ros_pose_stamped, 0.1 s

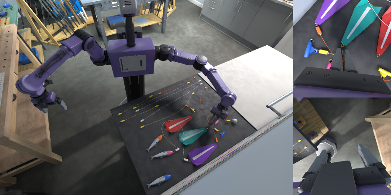R 488 -468 273, 0 0 -100, 0 -100 0, 94. L 598 502 37, 39 -44 -81, -76 -65 0, 11. Base. Camera 957 -20 934, -58 9 -81, 14 99 1
right_pose: {position: {x: 0.4880, y: -0.4678, z: 0.2733}, orientation: {x: 1.000, y: 0.000, z: 0.000, w: 0.000}}
right_gripper: {position: 0.0940}
left_pose: {position: {x: 0.5985, y: 0.5021, z: 0.0368}, orientation: {x: 0.865, y: -0.396, z: 0.282, w: 0.127}}
left_gripper: {position: 0.0107}
base: {forward: 0.0000, left: 0.0000, turn_left: 0.000}

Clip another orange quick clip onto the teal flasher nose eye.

right_pose: {position: {x: 0.4878, y: -0.4676, z: 0.2735}, orientation: {x: 1.000, y: 0.000, z: 0.000, w: 0.000}}
left_pose: {position: {x: 0.6003, y: 0.5000, z: 0.0365}, orientation: {x: 0.865, y: -0.395, z: 0.281, w: 0.127}}
left_gripper: {position: 0.0000}
